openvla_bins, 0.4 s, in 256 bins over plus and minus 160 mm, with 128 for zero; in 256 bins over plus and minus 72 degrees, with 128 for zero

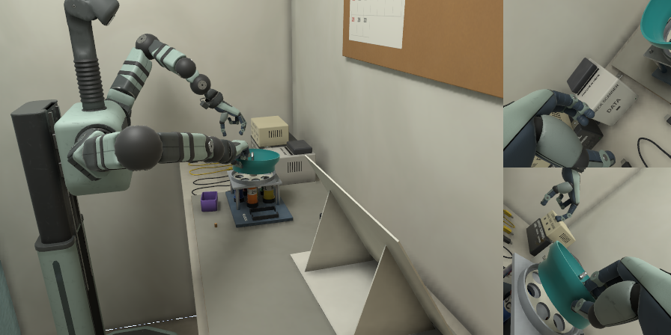R -30 -11 1314, 29 63 72, 36 -77 52, 0, tips 12 34 103, 19 43 105, 5 42 103, -9 36 47. L -66 -124 1562, 5 93 35, -98 11 -15, 45, tips 12 -10 105, 20 -68 105, 6 -68 105, -9 -34 55. Base. Camera 620, -5 -94 -35

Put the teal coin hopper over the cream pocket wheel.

126 138 132 137 130 121 0 128 128 128 128 128 128 128 128 128 128 128 128 128 128 128 128 128 128 143 128 128 128 128 128 128 128 128 128 128 128 128 128 128 128
